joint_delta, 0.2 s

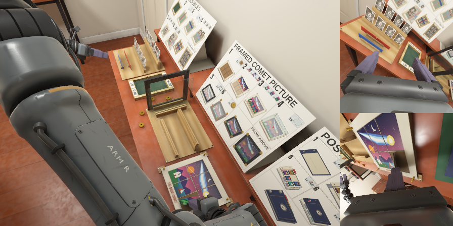R joints -16 69 -28 71 -51 32 -83, 213 -478 53, 8 64 -76, -45 -66 -60, 0. L joints -38 32 8 115 -19 -12 -127, 393 327 172, 80 -26 -53, -8 -94 34, 94. Torso joints 604. Base. Camera 19 -565 807, 43 45 -78, 71 -70 -1

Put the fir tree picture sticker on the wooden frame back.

R581495437472446494441500 B500500500
